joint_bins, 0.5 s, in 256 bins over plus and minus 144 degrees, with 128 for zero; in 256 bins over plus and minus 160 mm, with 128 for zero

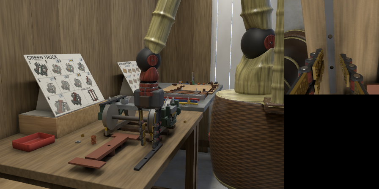R joints -38 9 44 105 -2 21 -51, 372 262 59, 0 -1 -100, 100 0 0, 32. Torso joints 259. Base. Camera 62 1103 364, 37 -92 -16, -93 -37 -1

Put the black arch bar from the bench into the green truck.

128 129 129 128 128 127 128 63 128 128 128 128
